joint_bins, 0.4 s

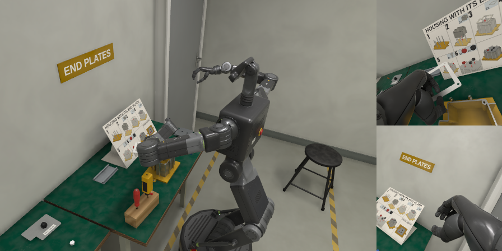R joints 49 91 -41 109 129 -29 -21, 467 -341 419, 40 49 -77, 77 28 57, 21, tips 15 29 125, 21 65 125, 4 65 125, -13 65 121, -28 67 109. L joints 77 50 -97 124 35 -87 114, 434 197 162, 9 -11 -99, -86 -51 -2, 2, tips 18 -34 106, 18 -57 108, 6 -44 68, -10 -41 60, -22 -40 55. Torso joints 377. Base. Camera -351 1163 1138, 42 -73 -54, -85 -53 7

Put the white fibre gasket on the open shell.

128 128 128 128 128 128 128 56 128 128 128 128 128 128 128 128 128 128 128 128 128 128 128 122 125 108 158 101 133 127 0 128 128 128 128 128 128 128 128 128 128 128 128 128 128 128 128 128 128 128
